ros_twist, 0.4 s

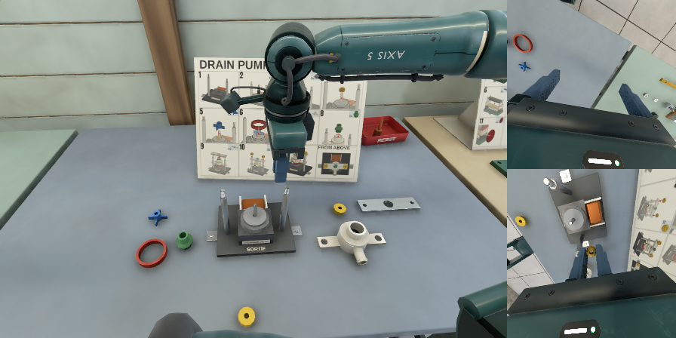R 425 -162 953, 0 0 -100, 98 -20 0, 17. L 401 348 1014, 0 0 -100, 0 100 0, 110. Base. Head -16 42. Camera 110 -23 1264, 72 -20 -67, -27 -96 0

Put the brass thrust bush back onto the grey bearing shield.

right_twist: {linear: {x: -0.045, y: 0.115, z: -0.041}, angular: {x: 0.02, y: 0.01, z: 0.00}}
right_gripper: {position: 0.000}
left_twist: {linear: {x: 0.000, y: 0.000, z: 0.000}, angular: {x: 0.00, y: 0.00, z: 0.00}}
left_gripper: {position: 0.110}
cmd_vel: {linear: {x: 0.000, y: 0.000}, angular: {z: 0.000}}
head: {pan: 0.00, tilt: 0.00}
